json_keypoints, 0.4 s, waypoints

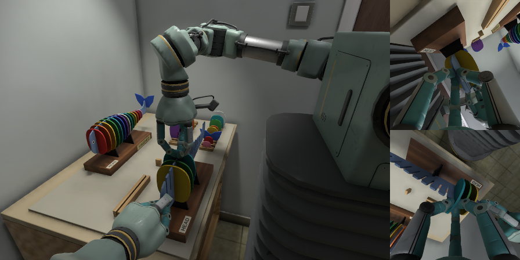R 418 18 193, -2 -1 -100, -2 100 -1, 0, tips 0 -9 146, 4 5 145, -6 5 144. L 414 124 115, -1 -93 -36, 100 -1 -1, 0, tips 0 12 145, 5 -2 145, -5 -2 145. Base. Camera 252 441 472, 25 -86 -43, -96 -29 1
{"right": {"points": [420.6, 19.5, 312.9, 418.3, 7.7, 193.1, 418.0, 27.7, 192.8], "thumb": [0.0, -9.1, 146.3], "index": [4.2, 4.9, 144.9], "middle": [-5.5, 4.8, 144.4]}, "left": {"points": [415.9, 235.5, 158.5, 424.3, 123.5, 115.0, 404.3, 123.8, 115.1], "thumb": [0.0, 11.5, 145.2], "index": [4.8, -2.5, 145.1], "middle": [-5.1, -2.5, 145.0]}, "base": [0.0, 0.0, 0.000]}

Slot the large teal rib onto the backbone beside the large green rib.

{"right": {"points": [420.4, 19.1, 312.1, 418.1, 7.2, 192.3, 417.8, 27.2, 192.0], "thumb": [0.0, -10.8, 146.3], "index": [6.0, 5.6, 145.0], "middle": [-7.2, 5.4, 144.6]}, "left": {"points": [415.9, 236.1, 158.6, 436.9, 124.0, 115.0, 391.8, 124.5, 115.3], "thumb": [0.0, -10.7, 131.2], "index": [-22.1, 13.0, 120.3], "middle": [21.9, 12.8, 120.3]}}
